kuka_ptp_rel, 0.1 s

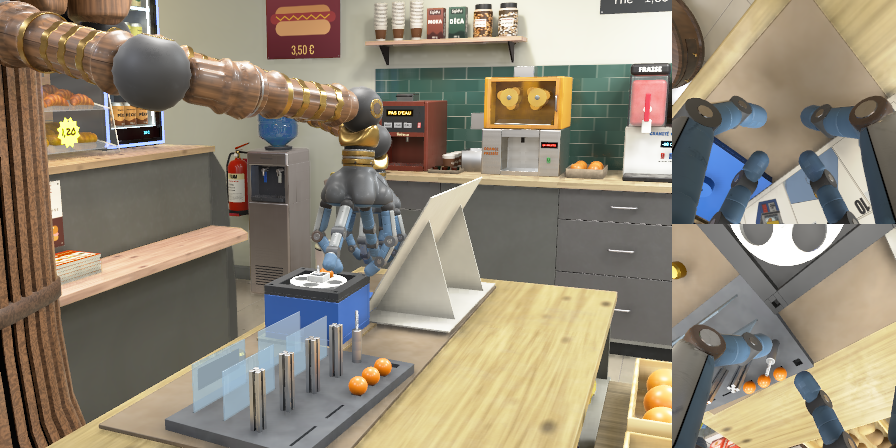R joints 33 79 -97 87 76 -90 66, 731 -163 177, -3 -14 -99, 99 -17 0, 40, tips 0 -30 179, 144 0 159, 0 30 179, -145 0 159. L joints 51 77 -106 86 77 -73 -66, 721 331 87, 0 0 -100, 27 96 0, 54, tips 0 36 179, 37 0 179, 0 -37 179, -36 0 179. Torso joints 514. Base. Camera 890 -1460 493, -14 97 -18, 99 14 -1

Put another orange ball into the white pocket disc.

R: PTP_REL {A1 0.98, A2 -0.39, A3 -0.17, A4 -2.27, A5 -0.54, A6 0.82, A7 -2.93}
R: GRIP(40.8)
L: PTP_REL {A1 -0.04, A2 -0.11, A3 -0.08, A4 -0.13, A5 -0.08, A6 0.10, A7 -0.04}
L: GRIP(53.8)
SET_torso({t1 1.6})
